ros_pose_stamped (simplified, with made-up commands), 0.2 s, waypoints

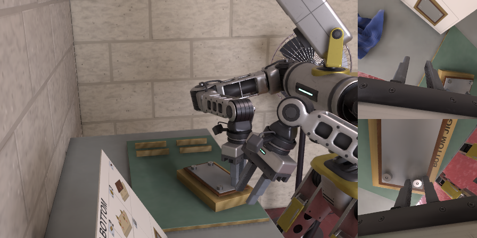R 326 35 65, 0 0 -100, -78 -63 0, 25. L 404 281 165, 39 -17 -90, 23 -93 28, 33. Base. Camera 718 1004 585, -21 -93 -31, -97 23 -2
right_pose: {position: {x: 0.3256, y: 0.0354, z: 0.0654}, orientation: {x: -0.902, y: 0.431, z: 0.002, w: 0.001}}
right_gripper: {position: 0.0252}
left_pose: {position: {x: 0.4041, y: 0.2809, z: 0.1649}, orientation: {x: 0.965, y: 0.141, z: 0.187, w: 0.116}}
left_gripper: {position: 0.0333}
base: {forward: 0.0000, left: 0.0000, turn_left: 0.000}

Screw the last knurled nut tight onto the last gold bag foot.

right_pose: {position: {x: 0.3256, y: 0.0354, z: 0.0689}, orientation: {x: -0.903, y: 0.431, z: 0.002, w: 0.001}}
right_gripper: {position: 0.0302}
left_pose: {position: {x: 0.4040, y: 0.2807, z: 0.1652}, orientation: {x: 0.965, y: 0.141, z: 0.187, w: 0.116}}
